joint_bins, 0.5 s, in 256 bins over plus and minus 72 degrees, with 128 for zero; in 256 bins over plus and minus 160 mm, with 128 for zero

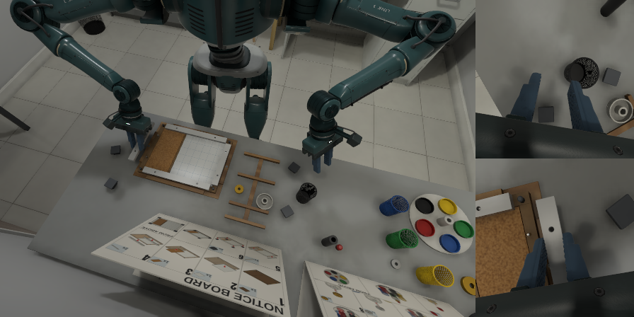R joints 66 74 -109 131 -152 62 90, 349 -300 54, 40 -8 -91, -19 -98 0, 21. L joints 89 69 -108 125 -126 80 103, 414 335 152, 32 27 -91, 64 -77 0, 34. Torso joints 436. Base. Camera 732 98 775, -45 -3 -89, -9 100 1

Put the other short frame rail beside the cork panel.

124 115 130 125 126 135 136 0 128 128 128 128 128 128 128 79 128 128 128 128
